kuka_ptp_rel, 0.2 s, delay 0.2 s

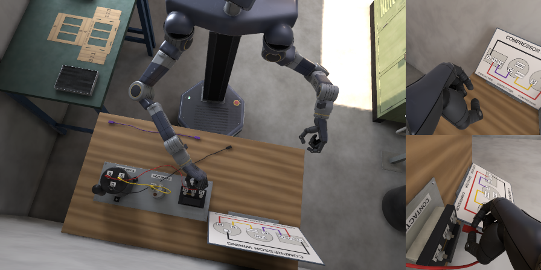R joints 31 62 -75 69 74 -26 -79, 706 -63 100, 82 1 -58, 7 99 12, 2, tips 18 34 106, 19 56 109, 6 45 63, -10 42 56, -22 42 51. L joints 84 60 -53 112 64 -73 68, 502 362 264, 51 -57 -64, -75 -67 1, 9, tips 17 -29 107, 18 -64 107, 7 -43 74, -10 -40 66, -21 -39 59. Torso joints 540. Base. Camera 869 -81 1360, -32 2 -95, -9 99 5

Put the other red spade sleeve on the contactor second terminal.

R: PTP_REL {A1 -0.34, A2 -0.52, A3 0.24, A4 -1.52, A5 1.63, A6 1.07, A7 -4.22}
R: GRIP(0.0)
L: GRIP(9.4)
